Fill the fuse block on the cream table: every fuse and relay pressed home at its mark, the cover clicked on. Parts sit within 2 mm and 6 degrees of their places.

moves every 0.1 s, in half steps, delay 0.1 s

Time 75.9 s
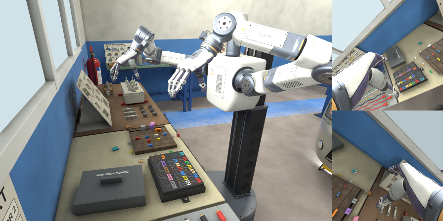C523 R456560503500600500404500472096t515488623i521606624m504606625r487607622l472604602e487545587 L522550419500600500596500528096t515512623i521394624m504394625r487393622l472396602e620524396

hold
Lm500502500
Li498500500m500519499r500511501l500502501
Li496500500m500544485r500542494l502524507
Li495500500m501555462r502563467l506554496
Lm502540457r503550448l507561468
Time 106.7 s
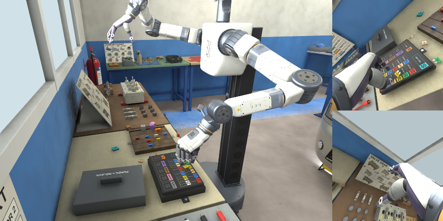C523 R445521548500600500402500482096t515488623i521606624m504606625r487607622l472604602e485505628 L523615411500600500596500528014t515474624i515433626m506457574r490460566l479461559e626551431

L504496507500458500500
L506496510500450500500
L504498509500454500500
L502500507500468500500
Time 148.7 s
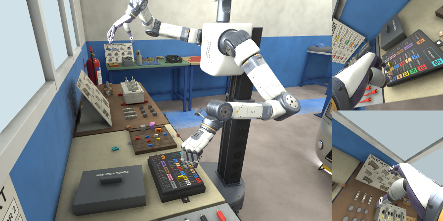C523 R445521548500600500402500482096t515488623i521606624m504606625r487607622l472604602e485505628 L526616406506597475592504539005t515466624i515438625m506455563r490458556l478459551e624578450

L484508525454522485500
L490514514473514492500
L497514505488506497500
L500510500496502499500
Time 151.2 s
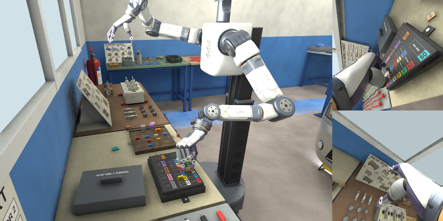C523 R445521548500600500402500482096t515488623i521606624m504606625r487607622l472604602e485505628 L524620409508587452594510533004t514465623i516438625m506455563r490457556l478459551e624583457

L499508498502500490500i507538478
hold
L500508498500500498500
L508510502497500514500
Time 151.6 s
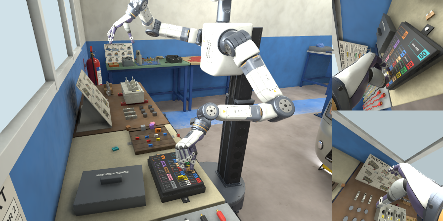C523 R445521548500600500402500482096t515488623i521606624m504606625r487607622l472604602e485505628 L524621409511587452594506533003t513465623i516438625m506455563r490457556l478459551e622583455

L514510503493500527500
L514510503495500521500
L508510500499500506500
L497510497506500485500t509464481i509541477
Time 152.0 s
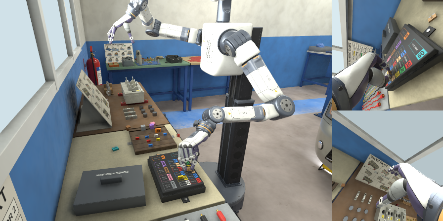C523 R445521549500600500402500482096t515488623i521606624m504606625r487607622l472604602e485505628 L525621409500586449593519532002t513463623i516437625m506455563r490457556l478459551e627584462

L489510495509500471500
L491510494508500477500
L499510498504498493500
L508510502497498512500
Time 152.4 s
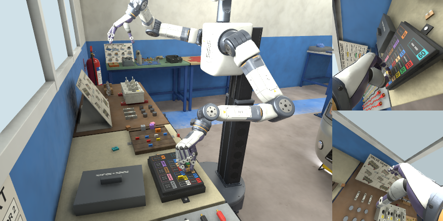C523 R445521548500600500402500482096t515488623i521606624m504606625r487607622l472604602e485505628 L524621409511587452594506533003t513464623i515437625m506455563r490457556l478459551e623583455

L514512503494500525500
L514512501495500521500
L508510500498500508500
L497512497505500487500
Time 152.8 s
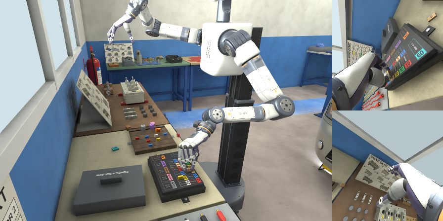C523 R445520549500600500402500482096t515488623i521606624m504606625r487607622l472604602e485505628 L525622409500586449593520532002t514463623i515436625m506455563r490457556l478459551e628585463

L491510496508500473500
L493510496508500477500
L497510497504500493500
L506510501497500512500
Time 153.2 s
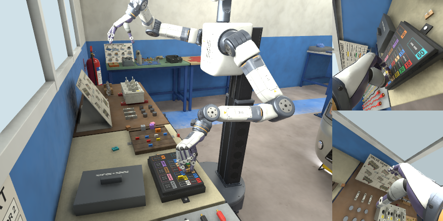C523 R445521548500600500402500482096t515488623i521606624m504606625r487607622l472604602e485505628 L524622409510587452594507532002t513463623i515437625m506455563r490457556l478459551e623583456

L514510503494500525500
L512512501495498521500
L506512499499498506500t511466482i510542476
L497512497505500487500
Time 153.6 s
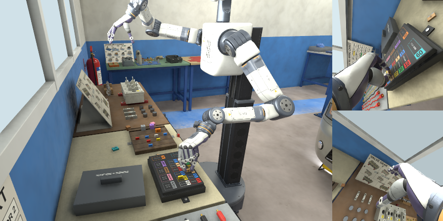C523 R445520549500600500402500482096t515488623i521606624m504606625r487607622l472604602e485505628 L525622410500586449593520532001t512461622i515435625m506455563r490457556l478459551e627585463

L491512494508500475500
L493512494507500479500
L499512498504500493500
L504512499501500506500
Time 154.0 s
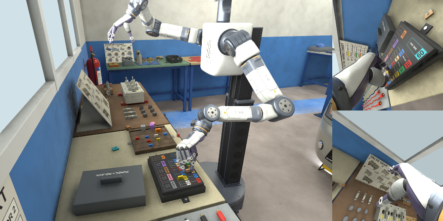C523 R445520549500600500402500482096t515488623i521606624m504606625r487607622l472604602e485505628 L524622409510587452594507533002t513463623i515436625m506455563r490457556l478459551e623583456

L508510500497500514500
L504506499
L500504498502500500500
L499502498503500497500
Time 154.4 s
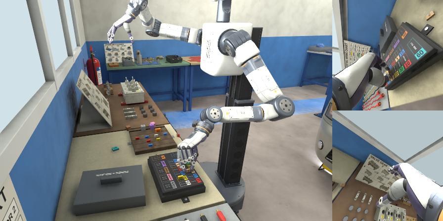C523 R445521548500600500402500482096t515488623i521606624m504606625r487607622l472604602e485505628 L525622409505587450594513532002t513462623i515436625m506455563r490457556l478459551e625584459

hold
hold
L500500500
hold
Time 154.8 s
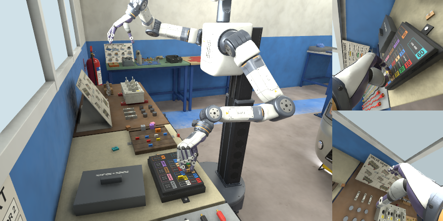C523 R445521548500600500402500482096t515488623i521606624m504606625r487607622l472604602e485505628 L525622409506587451594512532002t514463623i515436625m506455563r490457556l478459551e625583458

hold
hold
Lt509471485i508537481
Lt504487496i503517495
Lt500501500i500499500
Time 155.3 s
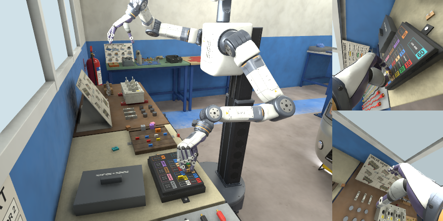C523 R445521548500600500402500482096t515488623i521606624m504606625r487607622l472604602e485505628 L525622409506587451594512532003t514464623i515436625m506455563r490457556l478459551e625583458

Lt500502500i500497500
Lt500503500i499496500
Li500498500
hold
L498486501502496500500i500502500
